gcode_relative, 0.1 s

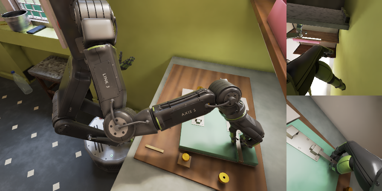R 378 -600 856, -7 -11 -99, 79 -61 2, 9, tips 15 36 124, 23 59 126, 6 60 125, -10 43 56, -22 42 51. L 227 188 798, 62 28 73, -45 89 3, 96, tips 15 12 123, 21 -106 124, 4 -106 125, -13 -107 122, -28 -104 102. Base. Camera -2 -711 1344, 24 65 -72, 92 -38 -3

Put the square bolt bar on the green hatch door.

T1 G91 G1 X4.3 Y6.1 Z0.9 A0.0 B0.0 C0.0 S0.0
